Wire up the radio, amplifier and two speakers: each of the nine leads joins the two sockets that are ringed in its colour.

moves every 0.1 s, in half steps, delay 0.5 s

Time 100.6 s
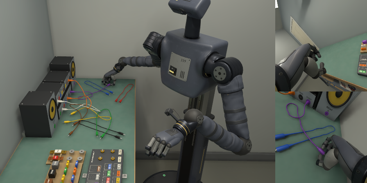C529 R452730695498599486401500514011t517528606i518564608m507544567r490541559l478541554e540662659 L514664429456582464563557552010t518470606i518435608m507457574r490460566l479461559e615685474

R502450500500498500500r500500502
R502454500r500500502l500501501e511490504
R500472500
Rr500500501
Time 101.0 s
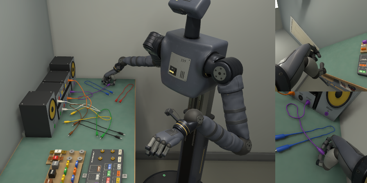C529 R451728695498599486401500514010t517529606i518564608m507543573r490540563l479538558e541661659 L514664429456582464563557552010t518470606i518435608m507457574r490460566l479461559e615685474

hold
hold
hold
hold
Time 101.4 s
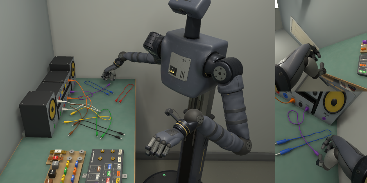C529 R452719695498599487401500513010t517529606i518564608m507544574r490540565l478539559e543658661 L515664429456582464563558552010t518470606i518435608m507457574r490460566l479461559e615685474

R502500498
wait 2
R500500500500502500500
R500500498498514500500
R502500498496528501500
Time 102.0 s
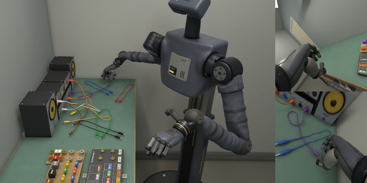C529 R451719695498599486401500513010t517529606i518564608m507544574r490540566l479539559e543658661 L515664429456582464563557552010t518470606i518435608m507457574r490460566l479461559e615684474

R501500496496544501500
R501500494495558503500
R501500494493564506500e521538463
R501500494493566506500
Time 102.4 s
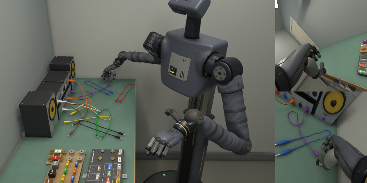C529 R451719695498599486401500515010t517529606i518564608m507544574r490540566l479539559e544658660 L514664429456582464563557552010t518470606i518435608m507457574r490460566l479461559e615684474

R499500494495568503500
R499500494495568505500
R499500494497568507500
R501502494497566505500
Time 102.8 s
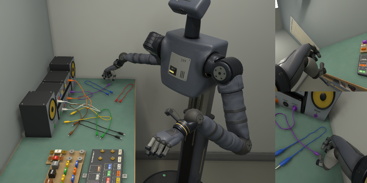C529 R452719694491598484413500549010t517529606i518564608m507544574r490540566l479539559e549663655 L515664429456582464563557552010t518470606i518435608m507457574r490460566l479461559e615685474

R501500494497566507500
R499500494499568506500
R498502492499568506500
R498502492499566506500
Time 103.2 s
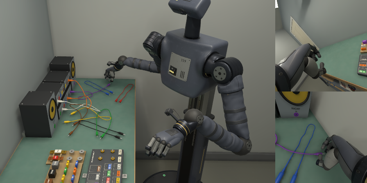C529 R451719692481597486442500582010t517529606i518564608m507544574r490540566l479539559e548673646 L514664429456582464563557552010t518470606i518435608m507457574r490460566l479461559e615685474

R498502492501566506500
R497502495503566505500e428516458
R496502493503566505500
R496500493503566505500
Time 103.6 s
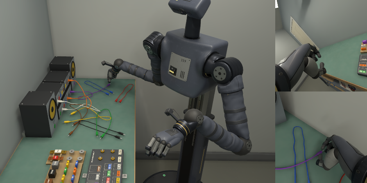C529 R451719691470595499496500600010t517529606i518564608m507544574r490540566l479539559e536687628 L515664429456582464563558552010t518470606i518435608m507457574r490460566l479461559e615685474

R496500493505566505500e421496476
R494500493505568503500e421490484
R494502493505568503500
R497500495507566503500
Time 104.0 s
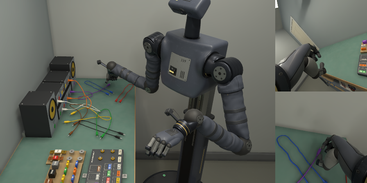C529 R450719690468594513538500592010t517529606i518564608m507544574r490540566l479539559e525690619 L515664429456582464563557552010t518470606i518435608m507457574r490460566l479461559e615685474

R497500495507566503500
R497500495507566503500e416462498
R497500495508566500500e406452491
R497500495508562500500e404442492
